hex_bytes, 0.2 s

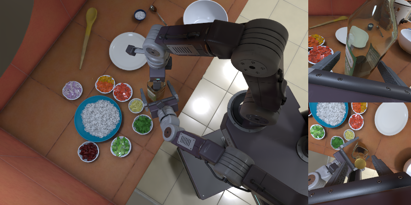R 11 857 306, 0 100 0, 0 0 100, 70. L 7 1051 320, -26 50 83, 95 0 30, 110. Camera 1144, 0 97 24, 100 0 0

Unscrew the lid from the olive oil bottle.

800800800800800800BA27FD8057FE7FB8197F75D1
